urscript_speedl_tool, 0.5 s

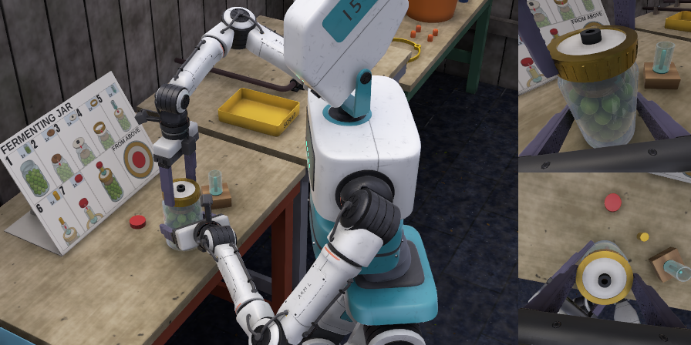R -210 1168 1546, 0 100 0, 45 0 89, 90. L -209 1273 1546, -41 45 79, 89 0 46, 97. Base. Camera 2129, -1 59 81, 100 1 0

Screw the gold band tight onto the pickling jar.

speedl(in_tool([0.000, 0.000, 0.000, 0.00, 0.00, 0.02]), a=5) # right
rq_move(45) # right
speedl(in_tool([0.000, 0.000, 0.000, 0.00, 0.00, 0.00]), a=5) # left
rq_move(80) # left
set_base([0.000, 0.000, 0.000])
